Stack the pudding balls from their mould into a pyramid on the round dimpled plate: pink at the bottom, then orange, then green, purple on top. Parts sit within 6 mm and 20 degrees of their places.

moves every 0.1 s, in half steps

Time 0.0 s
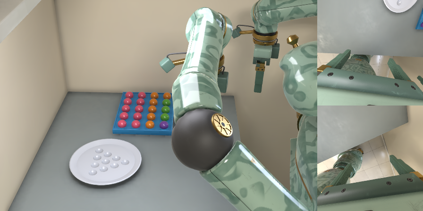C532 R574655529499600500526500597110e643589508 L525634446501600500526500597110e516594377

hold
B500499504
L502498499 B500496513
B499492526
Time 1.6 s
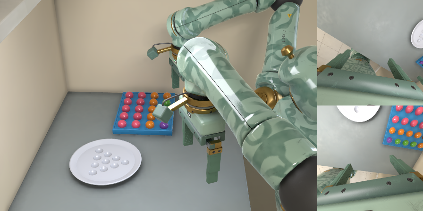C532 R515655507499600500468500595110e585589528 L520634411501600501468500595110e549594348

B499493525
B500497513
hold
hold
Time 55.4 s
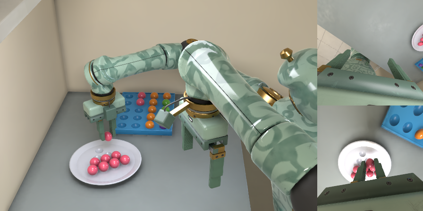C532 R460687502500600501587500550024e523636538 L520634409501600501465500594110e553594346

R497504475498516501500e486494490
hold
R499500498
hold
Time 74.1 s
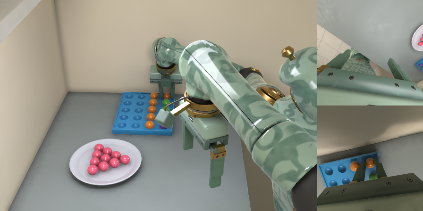C532 R507697580502596526600500491027e572667549 L520634409501600501465500594110e553594346

hold
R500482500500500500497
R499464496500500500496
R490444478500494500500
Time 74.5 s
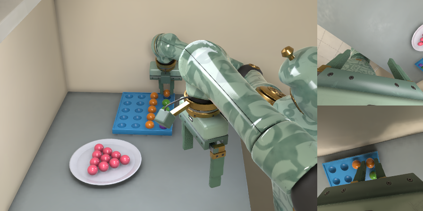C532 R506692579502597526600500492024e572664550 L520634409501600501465500594110e553594346

R481436458500488500500
R468452432500486500500
R458472415500486500500
R453484406500486500500
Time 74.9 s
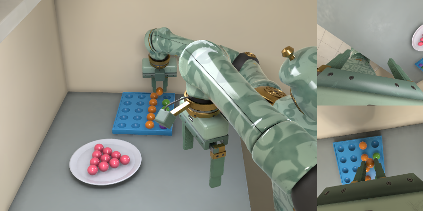C532 R499683563499596527600500503024e568654552 L520634409501600501465500594110e553594346

R452490405498486501500
R453490404498486501500e446482498
R453490404498486501500
R452488405498484501500
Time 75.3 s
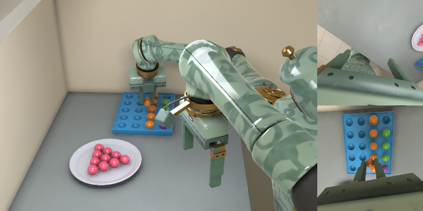C532 R488681542496596526599501513024e557649552 L520634409501600501465500594110e553594346

R452488405499484498500
R453490404499486498500e420486482
R454490405498486501500e424488477
R453490406498486501500
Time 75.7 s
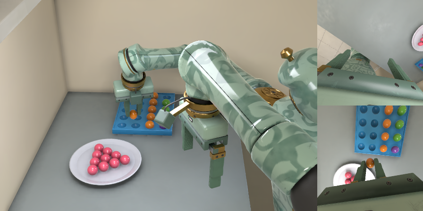C532 R478678521494597525597500524024e541645548 L520635409501600501465500594110e553594346

R454492405498486501500e422474468
R454498405500484500500e428462462 Le502498499
R454500405500484500500e430454458
R451504407499486503500e433454452
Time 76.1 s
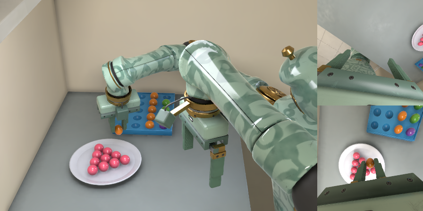C532 R468678500491597525594499535024e524638539 L520634409501600501465500594110e553594346

R457510413499486503500e440462451
R469512434498486501500e456474460
R478508457498488501500e472484473
R488504479e487494487
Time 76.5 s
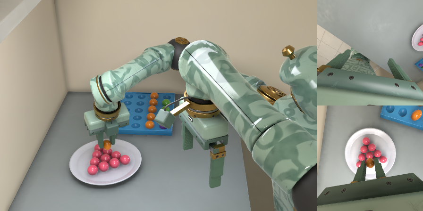C532 R461681487489596524590500543024e514631530 L520635409501600501465500594110e553594346

Re496500498
hold
hold
hold
hold
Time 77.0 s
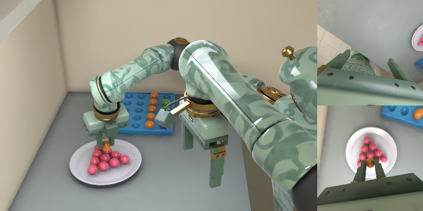C532 R461681487488597523590500543024e514631529 L520634409501600501465500594110e553594346

R503518501
R504536499
R503540501
R501534502e497500499
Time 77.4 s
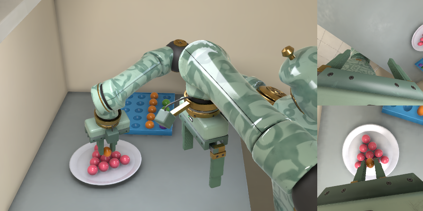C532 R461687487489596524590500543024e514633530 L520635409501600501465500594110e553594346

R502522499
R502510499500500500512
R503504501
hold
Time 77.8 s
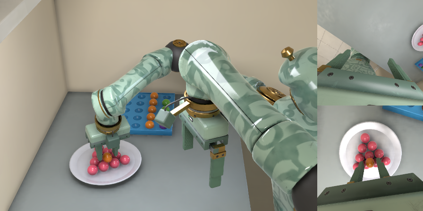C532 R461691487489596524590500543036e514633530 L520634409501600501465500594110e553594346

hold
R500498500
hold
hold
R502482499
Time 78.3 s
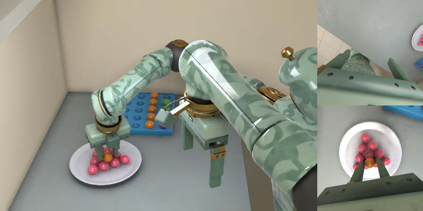C532 R461691487489596524590500543036e514633530 L520634409501600501465500594110e553594346

R502464503
R509446520500506500500
R517438542500512500500
R526458567500514500500
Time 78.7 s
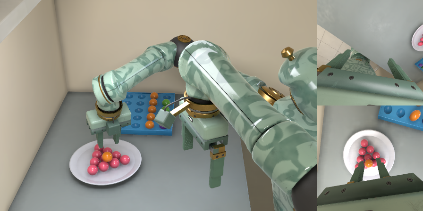C532 R463680492490597524592500539036e517630532 L520634409501600501465500594110e553594346

R534486588500514500500
R536502599500516500500
R537506600502516499500
R538510598502514499500
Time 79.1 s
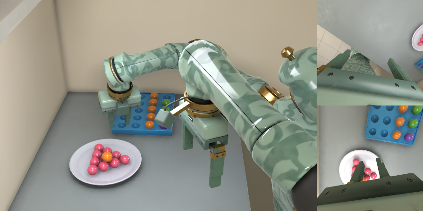C532 R470679512492597524596501529036e530640543 L520634409501600501465500594110e553594346

R538512598502514499500
R538514598502516499500e557550524
R536512599502516499500e558536521
R539512599502516499500e561526519
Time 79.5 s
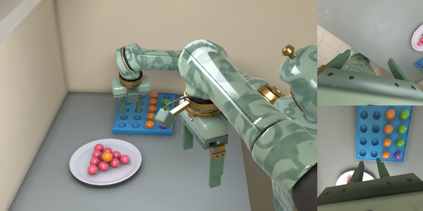C532 R478682533495597525598500518036e543651548 L520634409501600501465500594110e553594346

R536514599502516499500e556516515
R537512600503514501500e555506513
R539510599503514501500e550506509
R539510599502516499500e541520503
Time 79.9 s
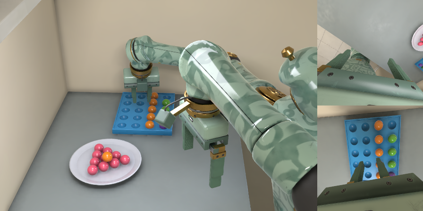C532 R486685554498597525600500508036e555654551 L520634409501600501465500594110e553594346

R536512599500516500500e530522501
R536514594501514502500e523526499
R534514588503514501500
R526512567502514499500
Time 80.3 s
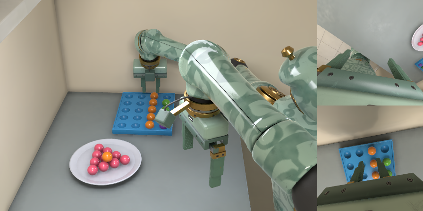C532 R493688575500597525600500496036e560659551 L520634409501600501465500594110e553594346

R518510544502510499500
R507504522503506501500
hold
hold
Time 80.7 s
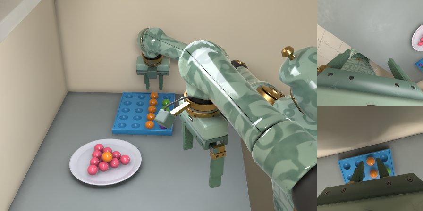C532 R496689581502597526600500491036e561660551 L520634409501600501465500594110e553594346

hold
R499514498500498500500
R501530497
R501532497500498500500
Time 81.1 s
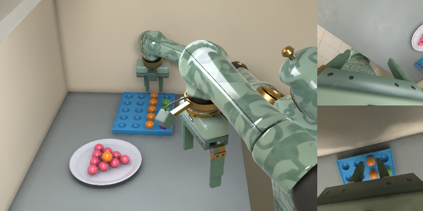C532 R495693580502597526600500492036e561662550 L520634409501600501465500594110e553594346

R500526500500498500497
R500518500
R502512499
R502504499500500500497
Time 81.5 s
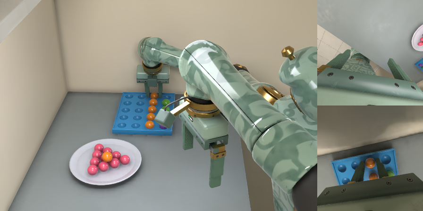C532 R495697580502597526600500493033e562664550 L520634409501600501465500594110e553594346

hold
R500498500500502500497
hold
hold
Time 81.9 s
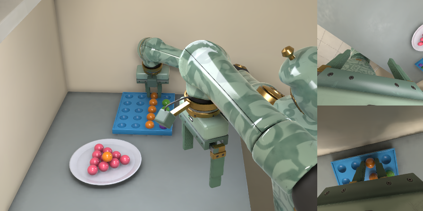C532 R495697580502597526600500492028e562664550 L520634409501600501465500594110e553594346

hold
R503480501500498500497
R499460496500496500496
R490442475500486500500
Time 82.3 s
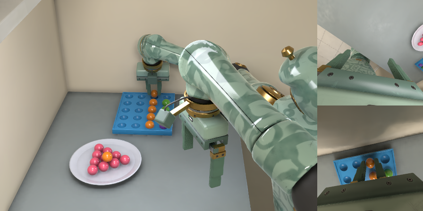C532 R495693580502597526600500493025e561662550 L520634409501600501465500594110e553594346

R478436450500476500500
R465452424500470500500
R456472407500468500500
R453484399500468500500
